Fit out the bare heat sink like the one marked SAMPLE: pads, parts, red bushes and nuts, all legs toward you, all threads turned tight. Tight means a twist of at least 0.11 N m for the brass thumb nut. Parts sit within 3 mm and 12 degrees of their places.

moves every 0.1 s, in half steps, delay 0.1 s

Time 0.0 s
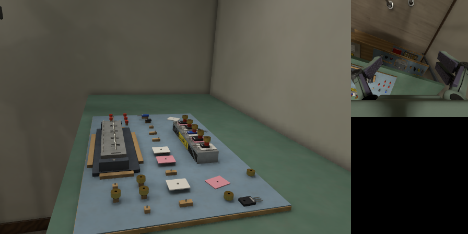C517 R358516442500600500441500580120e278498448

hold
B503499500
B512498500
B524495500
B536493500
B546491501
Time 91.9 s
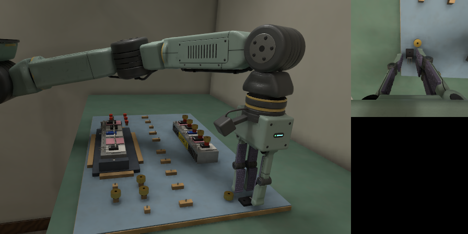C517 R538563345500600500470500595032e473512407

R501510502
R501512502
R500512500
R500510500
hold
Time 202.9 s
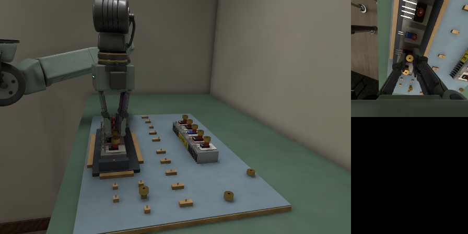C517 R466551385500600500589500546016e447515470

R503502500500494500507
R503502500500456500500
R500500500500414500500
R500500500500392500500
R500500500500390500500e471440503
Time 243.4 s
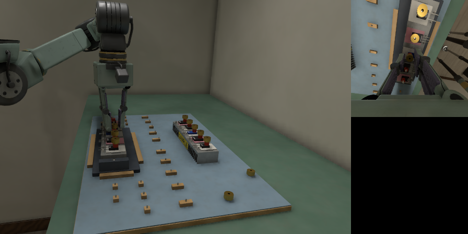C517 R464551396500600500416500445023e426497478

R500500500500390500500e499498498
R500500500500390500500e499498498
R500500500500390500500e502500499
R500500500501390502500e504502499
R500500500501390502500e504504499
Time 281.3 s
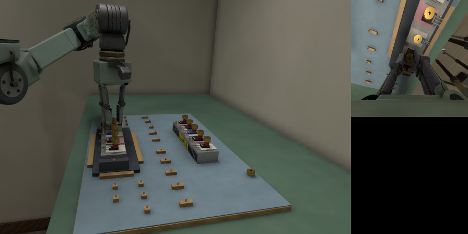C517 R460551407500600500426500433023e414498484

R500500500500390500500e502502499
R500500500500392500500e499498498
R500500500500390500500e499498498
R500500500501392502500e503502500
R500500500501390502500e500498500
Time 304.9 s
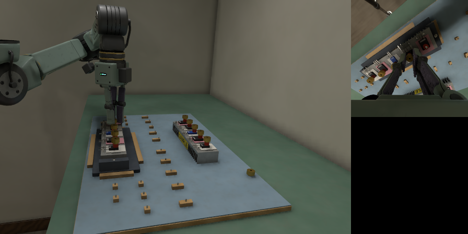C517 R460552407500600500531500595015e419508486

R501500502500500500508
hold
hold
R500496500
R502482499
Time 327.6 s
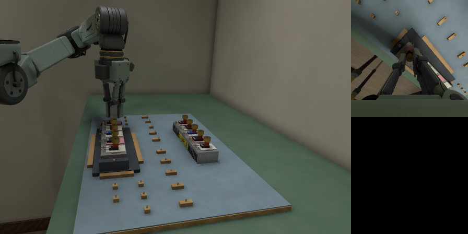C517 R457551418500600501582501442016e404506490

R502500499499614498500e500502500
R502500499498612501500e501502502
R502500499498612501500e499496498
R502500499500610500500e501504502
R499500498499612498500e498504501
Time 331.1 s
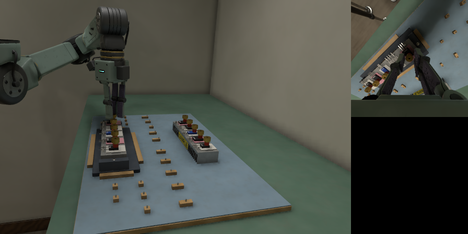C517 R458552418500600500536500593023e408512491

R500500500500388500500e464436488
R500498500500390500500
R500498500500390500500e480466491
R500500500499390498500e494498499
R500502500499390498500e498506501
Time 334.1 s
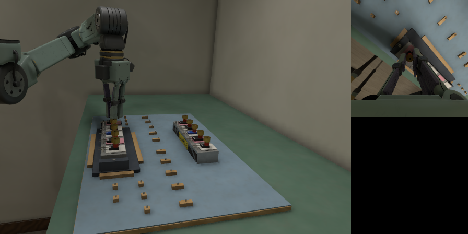C517 R457552418500600500581501441016e405506490

R502500499500612500504e497494500
R502500499500612500500e501502502
R502500499498612501500e501502502
R502500499498610501500e503506503
R502500499499612498500e500504500
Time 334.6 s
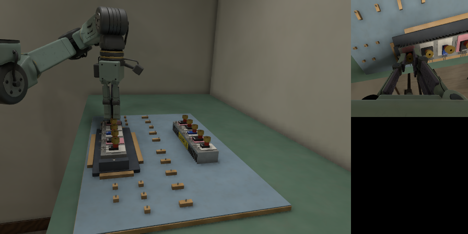C517 R457552419499600501493501400016e405507490

R499500498499614498500e493492498
R499500498497612500500e497500500
R499500498498610501500e503504500
R499500498498612501500e499496498
R499500498500612500500e500500500
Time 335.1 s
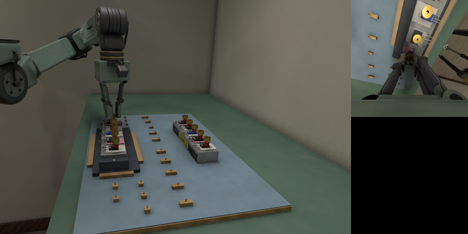C517 R458552418500600500411500455016e405508490

R499500498500610500500e503504500
R499498498498610501500e499494498
R499498498498610501500e500500500
R498498501500610500500e502502499
R498498501500612500500e502502499
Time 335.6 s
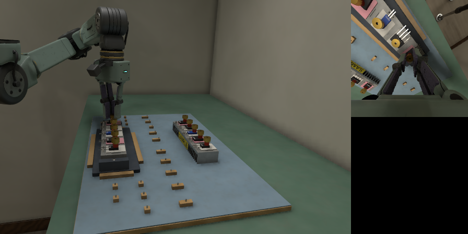C517 R458552418500600500414500552016e405507490

R498498501500610500500e500500500
R498498501500610500500e499496498
R498498501500610500500e499496498
R498498501500610500500e504510502
R498498501500612500500e503504500
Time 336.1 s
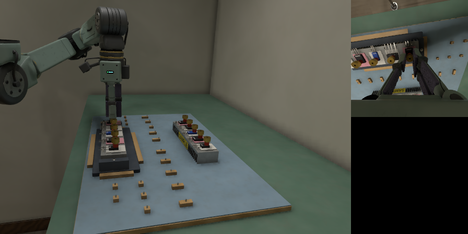C517 R457552418500600500499500600016e405508490

R501498502500610500500e508512501
R501498502500602500500
R501498502500566500500
R501498502500526500500
hold
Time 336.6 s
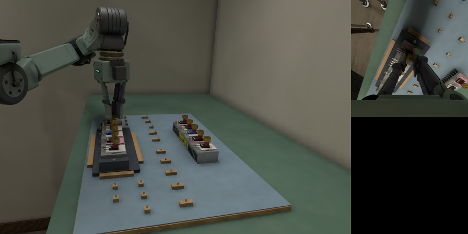C517 R457552418500600500571500570016e409513491

hold
R501498502500498500510
R501500502500498500507
hold
hold
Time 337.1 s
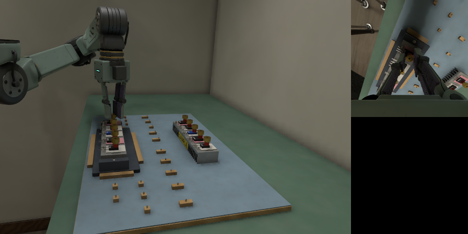C517 R457552418500600500572500570023e409514491

R500500500500492500500
R500500500500454500500
R500500500500414500500e471446493
R500500500500392500500
R499500498500388500500
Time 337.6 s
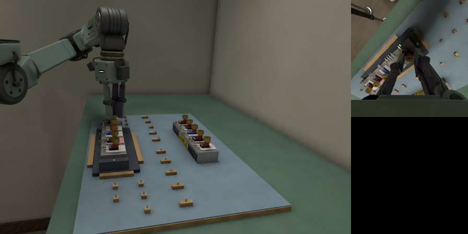C517 R458552418500600500536500593023e406509490

R500500500500390500500
R500498500500390500500e482468491
R500498500500388500500e495492497
R500500500500390500500e500500500
R500500500500390500500e500500500
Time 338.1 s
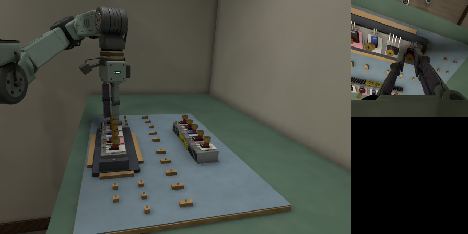C517 R458552418500600500440500580023e400498488

R500500500500388500500e503508503
R500500500500388500500e499500498
R500500500500388500500e497494497
R498500501501388502500e501502502
R498500501500390500500e504510502
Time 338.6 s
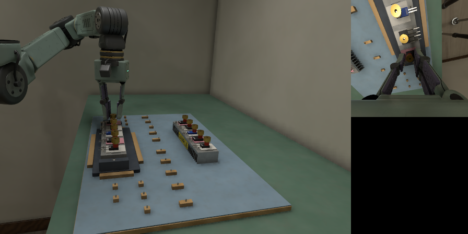C517 R457552418500600500400500490023e400497488

R500500500500388500500e503504500
R500500500500388500500e502500499
R500500500500388500500e500498497
R500502500500390500500e499498498
R500500500500388500500e500498497
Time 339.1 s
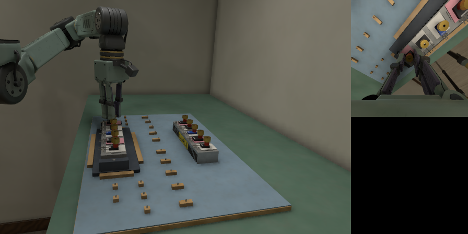C517 R457552418500600500456500410023e400498488

R500500500501388502500e506506501
R500500500501390502500e502498499
R500500500500386500500e497494497
R500500500502390499500e501502502
R500500500502388499500e505510503
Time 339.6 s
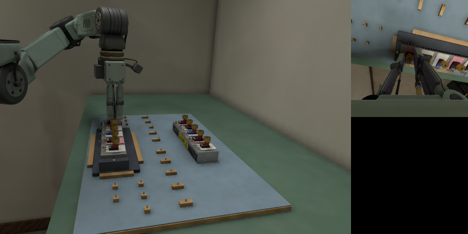C517 R457552418500600500554500416023e400497488

R500500500500388500500e499496498
R500500500500388500500e497494497
R500500500500388500500e491480492
R500500500500402500477
R500498500500478500500
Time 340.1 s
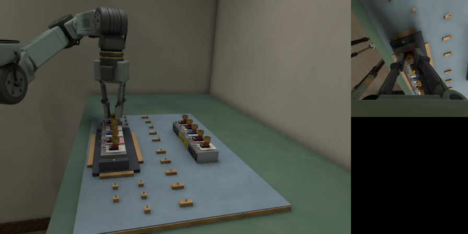C517 R458552418500600500600500502023e399496487

R500498500500562500500e521540514
R503500500498602501500
R502502499500610500500
R502502499499614498500
R502502499499612498500e515532506
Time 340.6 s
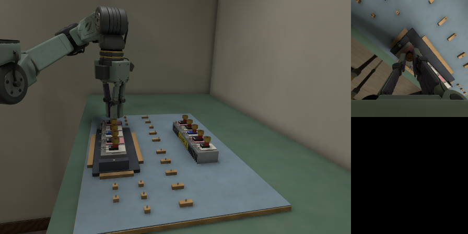C517 R457552418500600501582500443016e403503489

R502502499498612501500e500500500
R502500499500612500500e500500500
R502500499500612500500e503506503
R502500499499612498500e501504502
R502500499498612501500e498498501
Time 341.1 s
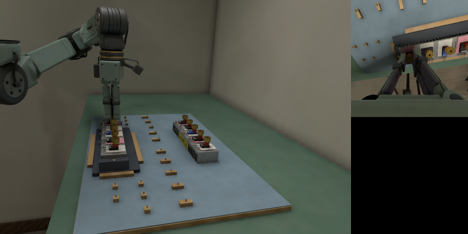C517 R457552419500600501495501400015e405507490

R499500498498610501500e498502501
R499500498498614501500e498500501
R499500498498612501500e498500501
R499500498498612501500e498500501
R499500498498610501500e498500501
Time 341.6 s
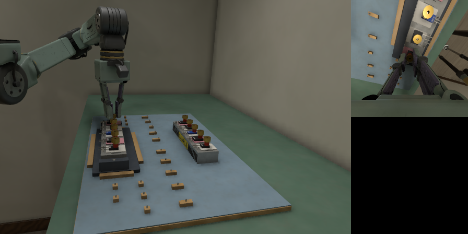C517 R458552418500600501412500453015e405507490

R499500498498610501500e498500501
R499500498498610501500e498500501
R498500501498612501500e497498500
R498500501500612500500e504510502
R498500501500614500500e503504500
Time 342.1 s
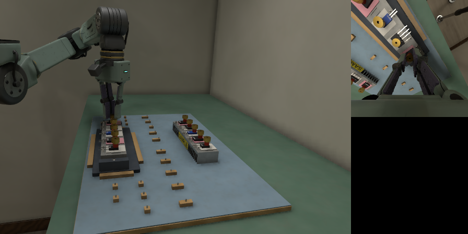C517 R458552418500600500413500549016e405507490

R500500500500612500500e499494498
R500500500500612500500e500500500
R500500500500606500500e499496498
R501500502500582500500e500498500
R501500502500552500500
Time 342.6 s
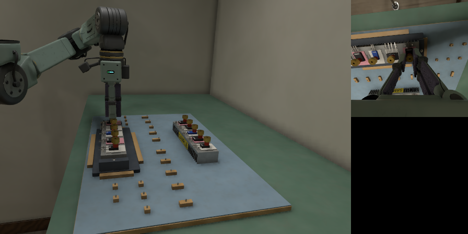C517 R457552418500600500492500600016e405507490

R501500502500528500500
R501500502500516500500
hold
R498500501502502499500
hold
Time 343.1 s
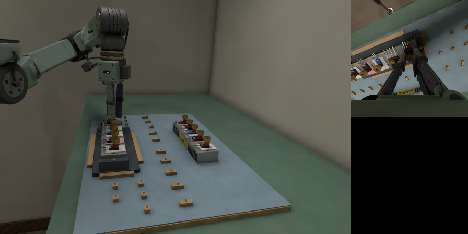C517 R458552418500600500511500599015e406509490

hold
R501500502500512500500e492484496
R501500502500524500500e486474496
R501500502500522500500
R498500501500514500500
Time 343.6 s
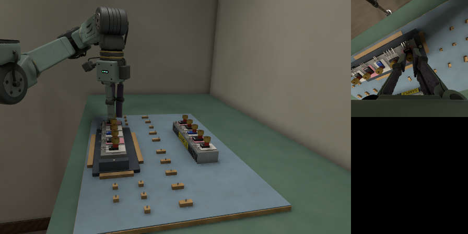C517 R457552418500600500522500598016e405507490

hold
hold
R500500500500502500510
R500500500500502500508
hold
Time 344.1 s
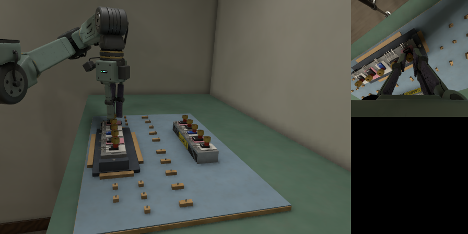C517 R457552418500600500526500596020e405507490

hold
R500498500
R500490500
R500478503
R496462508
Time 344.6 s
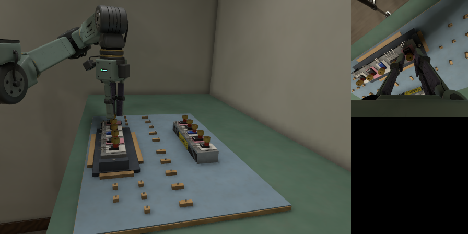C517 R457550418500600500527500596024e405507490

R491448520
R483440539
R473440558501500502536e438486504
R467440573e409472499
R463444579e409482499
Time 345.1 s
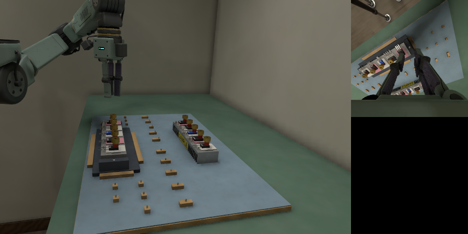C517 R453536428500600500527500596025e397504491

R465458575e427504502
R472478564e438504499
R480492545e447494494
R486498527e462488492
R494500512
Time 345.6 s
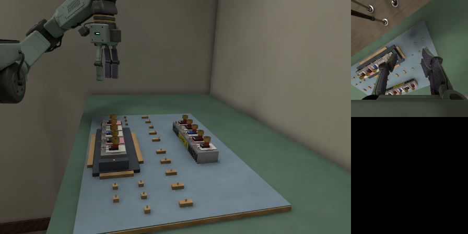C517 R446528445500600500526500596060e377502490

hold
hold
hold
hold
hold
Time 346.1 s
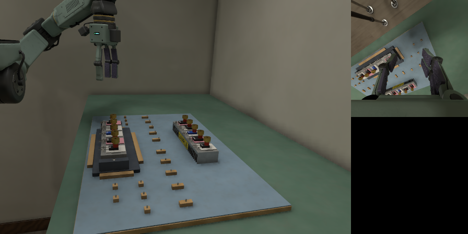C517 R445528446500600500526500596060e375501490

hold
hold
hold
hold
hold
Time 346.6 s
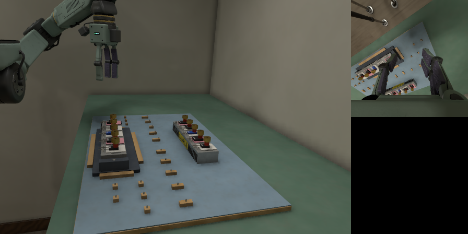C517 R445528446500600500526500596060e375501490

done
